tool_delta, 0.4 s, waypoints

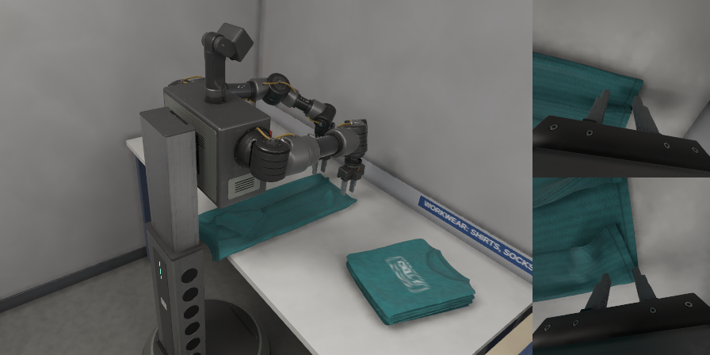R 399 994 1500, 0 100 0, 81 0 59, 39. L 293 994 1653, 0 100 0, 81 1 59, 41. Base. Camera 1046, 3 53 84, 100 -6 0

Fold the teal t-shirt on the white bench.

R500502532500500500500 L500506531500500500500 B500500500
